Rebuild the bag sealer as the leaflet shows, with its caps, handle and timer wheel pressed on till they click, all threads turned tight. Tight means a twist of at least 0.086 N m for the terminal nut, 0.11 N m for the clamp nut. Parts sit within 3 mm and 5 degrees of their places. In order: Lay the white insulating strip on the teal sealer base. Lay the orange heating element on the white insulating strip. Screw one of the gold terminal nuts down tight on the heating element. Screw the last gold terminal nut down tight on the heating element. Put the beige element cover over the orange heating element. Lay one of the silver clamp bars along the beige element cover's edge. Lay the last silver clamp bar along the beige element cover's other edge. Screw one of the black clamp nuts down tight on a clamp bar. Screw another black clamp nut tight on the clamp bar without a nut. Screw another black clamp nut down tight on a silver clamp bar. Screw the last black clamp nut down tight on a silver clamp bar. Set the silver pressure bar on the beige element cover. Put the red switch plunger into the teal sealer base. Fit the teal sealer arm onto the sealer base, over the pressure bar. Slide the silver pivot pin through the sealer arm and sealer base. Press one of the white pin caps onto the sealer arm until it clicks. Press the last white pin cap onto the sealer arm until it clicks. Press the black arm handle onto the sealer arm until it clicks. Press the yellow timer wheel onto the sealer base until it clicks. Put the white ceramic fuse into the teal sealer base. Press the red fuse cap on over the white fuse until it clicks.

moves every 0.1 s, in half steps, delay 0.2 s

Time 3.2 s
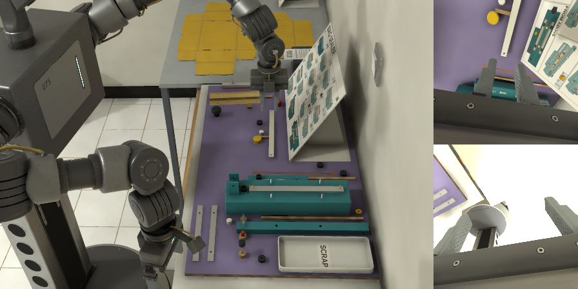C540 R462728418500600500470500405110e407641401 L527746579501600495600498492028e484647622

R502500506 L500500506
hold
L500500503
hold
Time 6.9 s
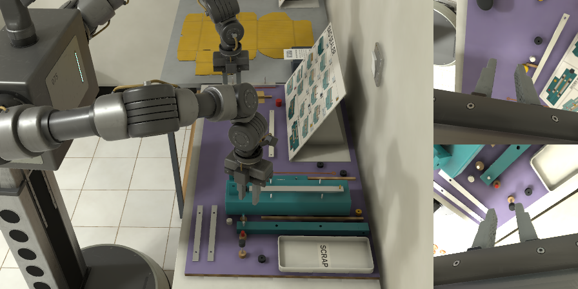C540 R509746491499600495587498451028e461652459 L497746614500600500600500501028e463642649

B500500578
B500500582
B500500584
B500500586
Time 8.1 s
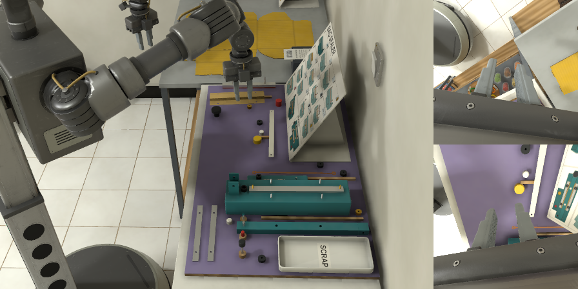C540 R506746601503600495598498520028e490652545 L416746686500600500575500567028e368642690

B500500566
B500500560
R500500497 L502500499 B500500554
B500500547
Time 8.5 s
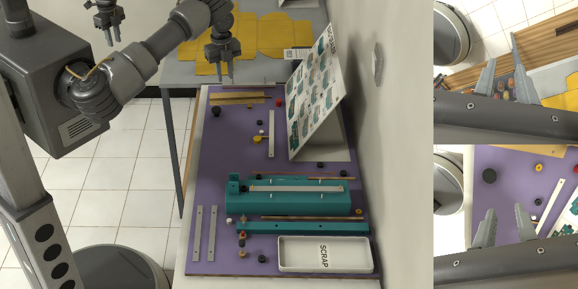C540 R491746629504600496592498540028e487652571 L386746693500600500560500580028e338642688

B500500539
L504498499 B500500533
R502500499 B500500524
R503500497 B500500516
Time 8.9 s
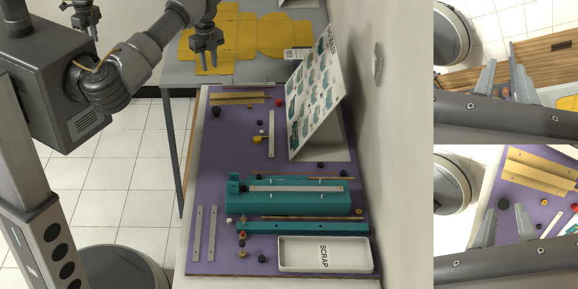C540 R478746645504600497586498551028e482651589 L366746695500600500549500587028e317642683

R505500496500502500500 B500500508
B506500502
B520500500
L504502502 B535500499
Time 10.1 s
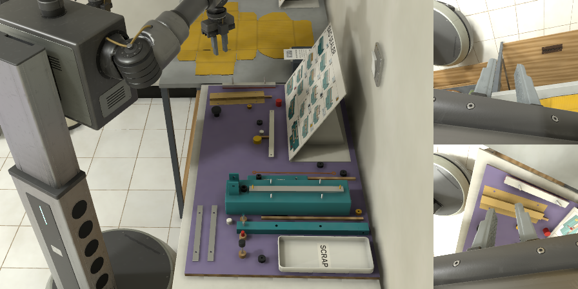C540 R489747670504600496584499554028e493651614 L375747717499600499545501589028e323642700

R508504501 L511502504 B499500449
B500500439
L511506509 B501500431
R500498497 L502498496 B501500425
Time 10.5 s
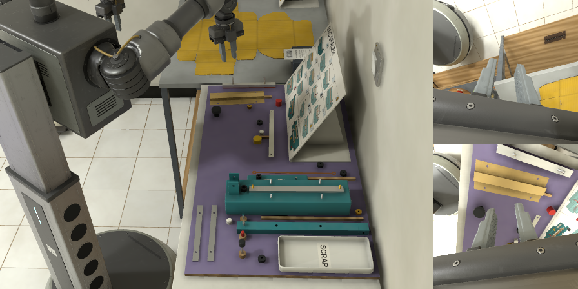C540 R499746653504600496590498543028e497651601 L391746713500600500556500583028e337642704

L496492490 B500500422
B499500422
B499500423
B500500426
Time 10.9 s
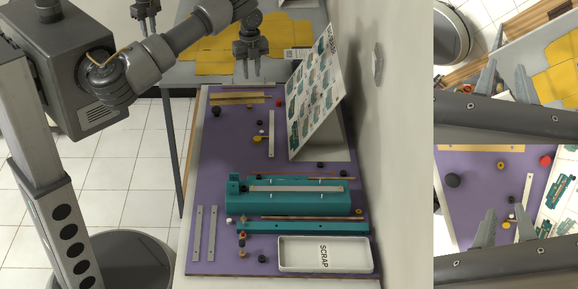C540 R517746624503600495597498523028e503651575 L425746706500600500572500569028e369642709

B501500434
B500500441
L496498498 B500500453
R496498501 B500500465
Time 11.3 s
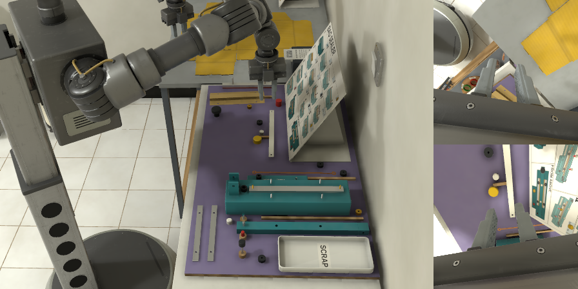C540 R527747593502600495600498502028e503651547 L454747692500600500585500553028e400642706

L495500504 B500500479
R500500506 B500500491
R500500506 L497502505
hold
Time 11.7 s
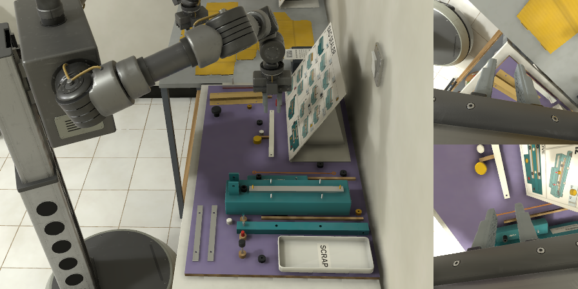C540 R529746579501600495600498493028e500651533 L465746684500600500589500545028e416642702

hold
L500498497
hold
hold
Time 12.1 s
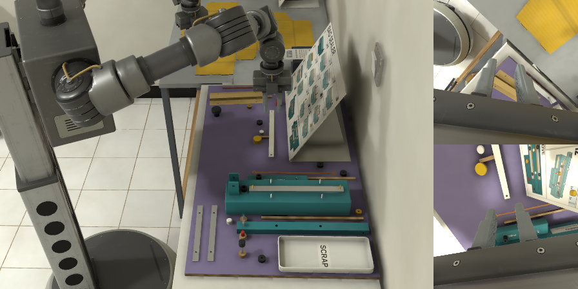C540 R529746580502600495600498493028e500652533 L465746685500600500589500545028e416642703

hold
R498512501
R500530503
R500560506
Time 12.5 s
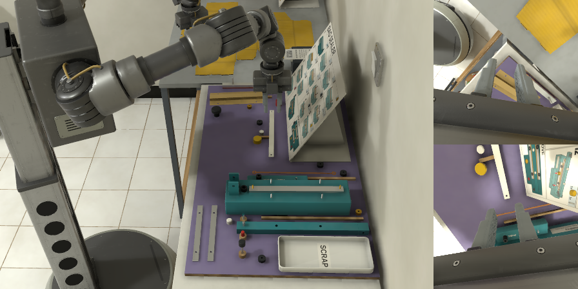C540 R529746580502600495600498493028e500652533 L465746685500600500589500545028e416642703

R499580508
R498594510e509580516
R499592511500502500500
R498570507
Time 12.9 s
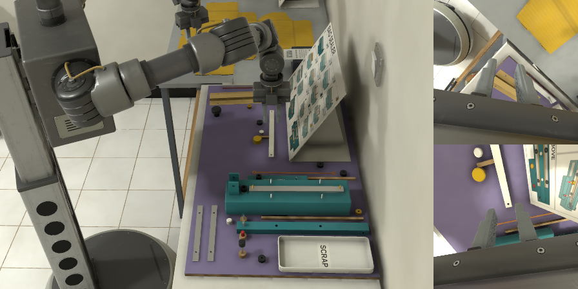C540 R529760581501600494600498493028e501660536 L465746685500600500589500545028e416642703

R498544504
R500520500
hold
R500500500
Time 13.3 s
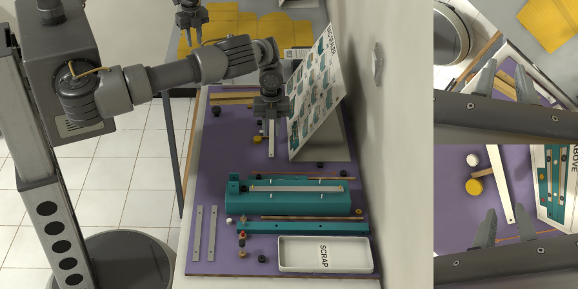C540 R529773582501600494600499492028e502672539 L465746685500600500589500545028e416642703

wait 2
R500514500
R502532499
R500544497
R502544499e498542504
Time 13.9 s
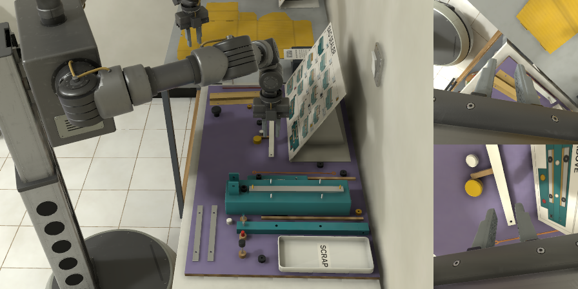C540 R529774582501600495600498492028e502674539 L465746685500600500589500545028e416642703

R502534499e500536503
R500524497
R499512498500500500500
hold
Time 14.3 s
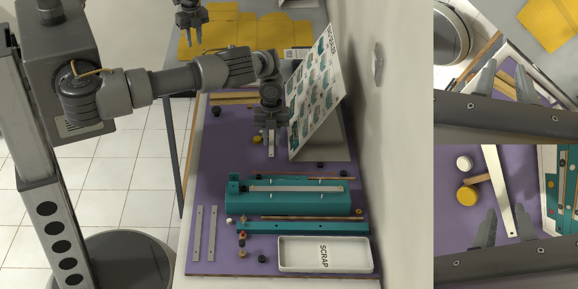C540 R529782582501600494600499492028e501681540 L465746685500600500589500545028e416642703

hold
R502498499500500500484
hold
hold
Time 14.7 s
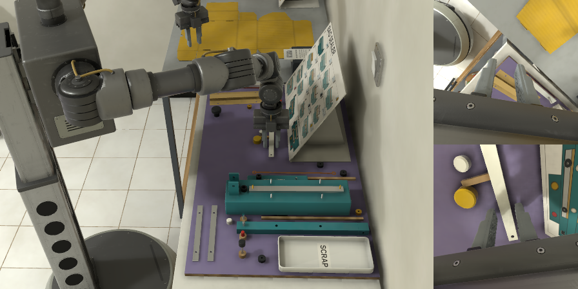C540 R529784582501600494600499492028e501683540 L465746685500600500589500545028e416642703

R500500500
hold
R498500501500500500496
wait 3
R500486500
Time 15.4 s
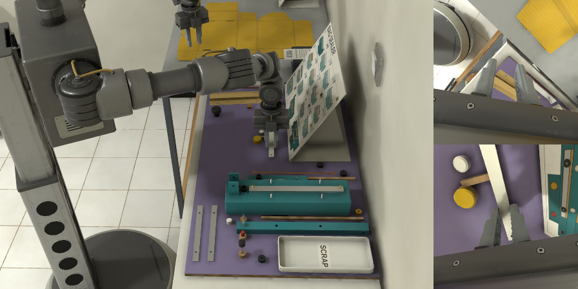C540 R529784582501600494600499492015e501683540 L465746685500600500589500545028e416642703

R503470495501496502500
R516456473501478502500
R528454444501458502500
R541458419503442500500e523460419
R548466406503430500500e519474412
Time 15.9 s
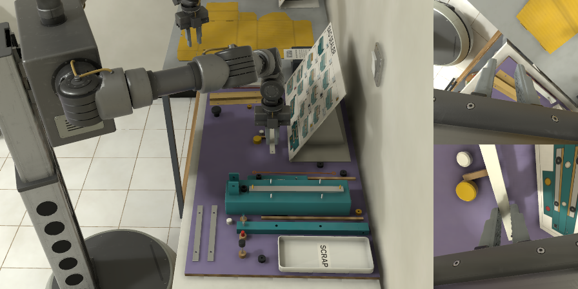C540 R530779580501600495600499498015e502678537 L465746685500600500589500545028e416642703

R554472400501426502500e518480408
R554472400501424502500e512484413
R554470403501424502500e507482420
R551470403501424502500e504486425
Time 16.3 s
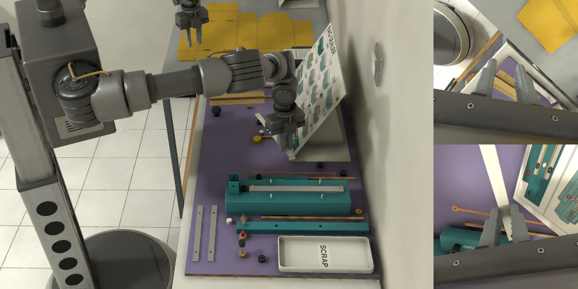C540 R539772562502600497590499543015e507672520 L465746685500600500589500545028e416643703

R551470403501426502500e500490436
R552472402501426502500e498490443
R549476404500428503500e499504456
R545474414498434501500e498500470
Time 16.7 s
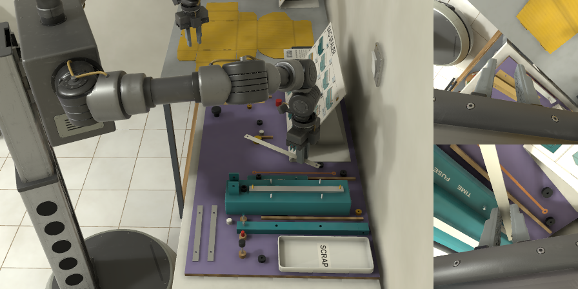C540 R550765542502600500555499583015e507669505 L465746685500600500589500545028e416642703

R533480434498448501500e498496483
R523486459500466500500e499498493
R511492482500484500500e500502500
R502498493500494500500
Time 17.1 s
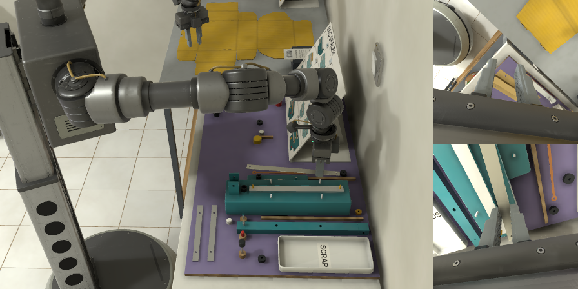C540 R559761524500600500513500599015e507668498 L465746685500600500589500545028e416642703

hold
hold
R500500500
hold
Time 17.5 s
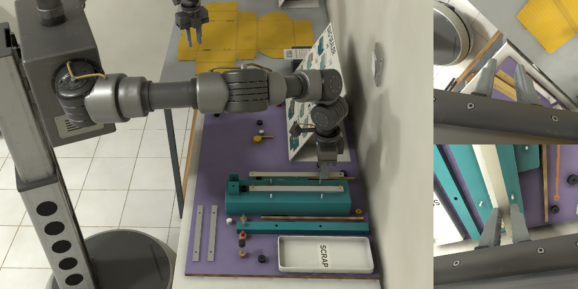C540 R560760522500600500505500600015e507669497 L465746685500600500589500545028e416642703

hold
R499512490498500501500
R497522479
R499526477
R501520486
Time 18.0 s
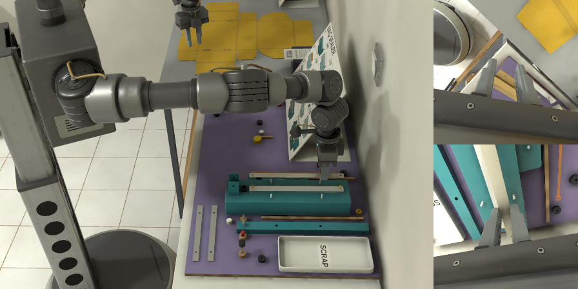C540 R560761521500600500505500600015e507669497 L465746685500600500589500545028e416642703

R500516494
R499514498
R498514501e500518500
R500516500e501520502
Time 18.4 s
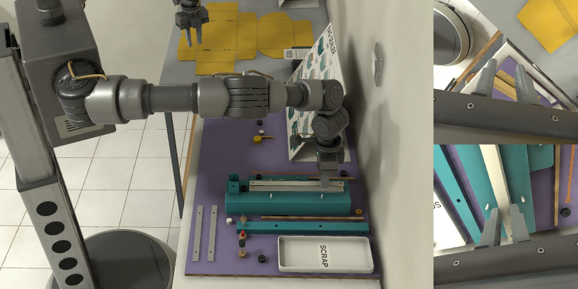C540 R560765518500600500505500600015e507672496 L465746685500600500589500545028e416642703

R499518498e498518501
R500518500
hold
hold
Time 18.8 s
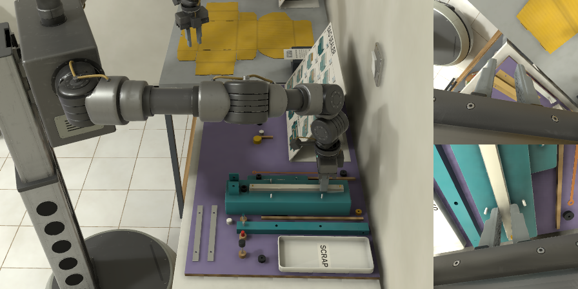C540 R560769518500600500506500600015e507675496 L465746685500600500589500545028e416642703

hold
hold
R500500500500500500510
R500500500500500500509
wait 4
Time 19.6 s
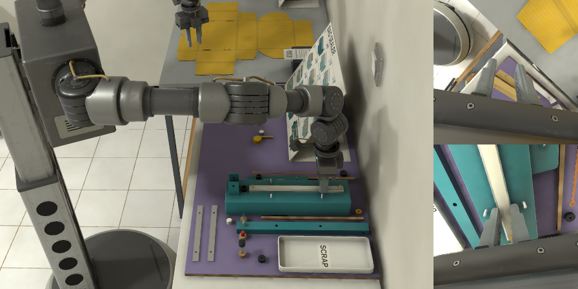C540 R560770518500600500505500600015e507676496 L465746685500600500589500545028e416642703

R500498500
R500484500
R497470503500500500489
R473462518
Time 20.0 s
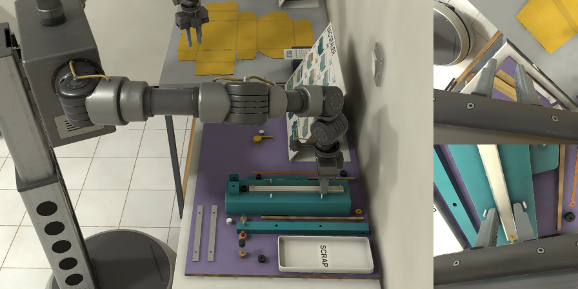C540 R560770518500600500505500600024e507676496 L465746685500600500589500545028e416642703

R446466539
R423484558
R409508569
R404528572
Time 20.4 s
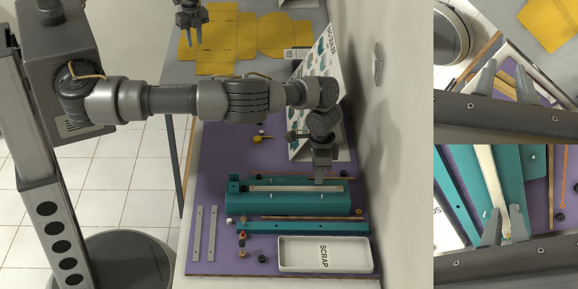C540 R555763522500600500506500600013e506671492 L465746685500600500589500545028e416642703

R404536572
R404540572501502502500
R404540572e506524532
R407538570
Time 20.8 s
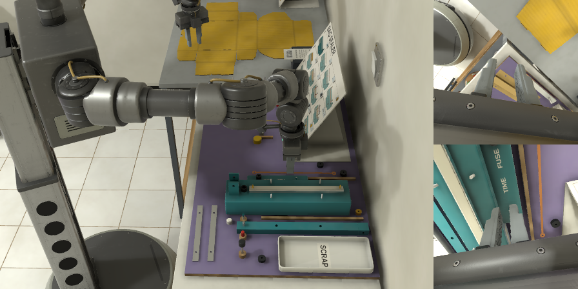C540 R536767537500600499506501600013e506673490 L465746685500600500589500545028e416642703

R417534563
R437526546
R461516528
R482508513
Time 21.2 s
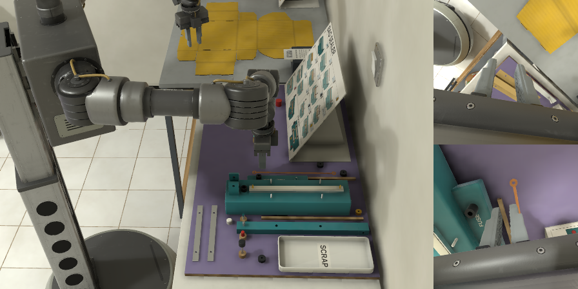C540 R518775551500600500506500600013e507679498 L465746685500600500589500545028e416642703

hold
hold
hold
R510512499
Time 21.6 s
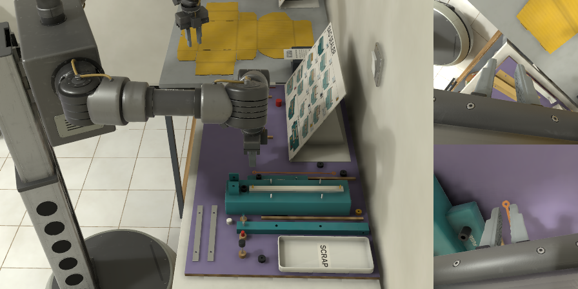C540 R512777555500600500506500600013e507681501 L465746685500600500589500545028e416642703

R519524497
R527534495
R529534496
R520530499
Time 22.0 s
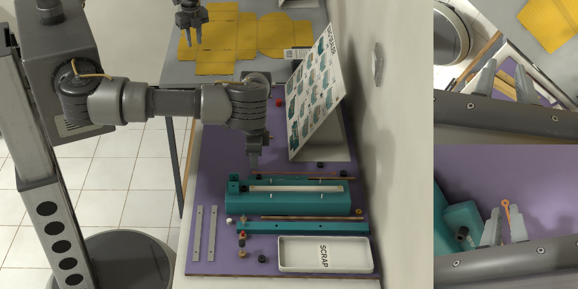C540 R514779555500600500506500600013e507682501 L465746685500600500589500545028e416642703

R507522499
R500514500
R500510500
R500506500
